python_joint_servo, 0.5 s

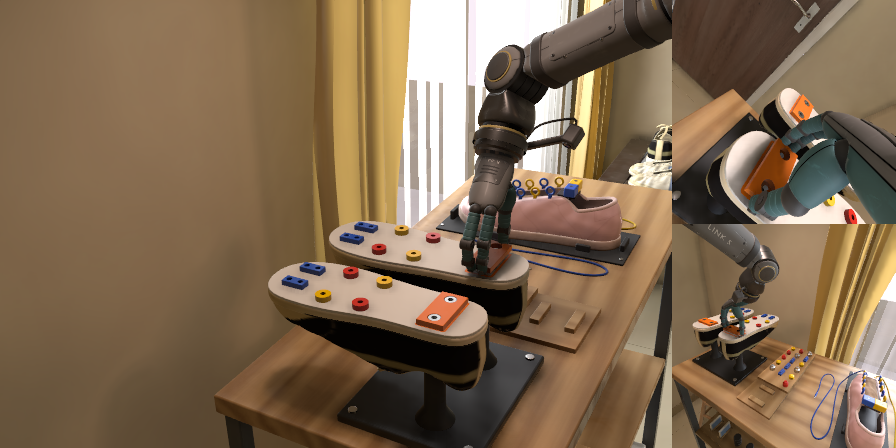R joints -8 22 -19 99 45 74 -118, 453 48 174, -1 -1 -100, 1 100 -1, 60, tips 14 4 105, 18 77 106, 4 77 105. Torso joints 583. Base. Camera 142 851 612, 50 -76 -42, -85 -53 -6
arm.servo_j([-0.134, 0.376, -0.328, 1.731, 0.784, 1.293, -2.054])
arm.gripper.move(0.060)
arm.move_thumb(0.014, 0.004, 0.105)
arm.move_index(0.018, 0.077, 0.106)
arm.move_middle(0.004, 0.077, 0.105)
torso.move(0.583)
base.move(0.000, 0.000, 0.000)

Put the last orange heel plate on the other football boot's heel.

arm.servo_j([-0.142, 0.366, -0.323, 1.747, 0.784, 1.280, -2.048])
arm.gripper.move(0.045)
arm.move_thumb(0.016, 0.035, 0.100)
arm.move_index(0.017, 0.055, 0.104)
arm.move_middle(0.003, 0.065, 0.104)
